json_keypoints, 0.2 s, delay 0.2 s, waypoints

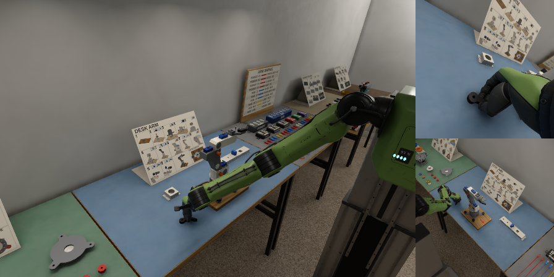R 354 -603 16, -1 -1 -100, -52 -85 1, 7, tips 15 34 124, 24 56 126, 6 56 125, -10 40 61. Base. Camera 925 -28 826, -67 -58 -46, -67 74 6
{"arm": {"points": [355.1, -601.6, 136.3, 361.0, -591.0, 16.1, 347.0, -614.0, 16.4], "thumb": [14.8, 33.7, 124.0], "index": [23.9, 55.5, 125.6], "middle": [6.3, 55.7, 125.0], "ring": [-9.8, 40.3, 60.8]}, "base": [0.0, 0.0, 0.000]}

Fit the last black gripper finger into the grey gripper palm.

{"arm": {"points": [375.8, -598.7, 164.1, 380.2, -590.7, 44.0, 369.9, -607.8, 44.1], "thumb": [16.8, 50.5, 118.1], "index": [21.7, 47.5, 122.3], "middle": [5.3, 48.7, 121.2], "ring": [-9.8, 41.3, 57.8]}}
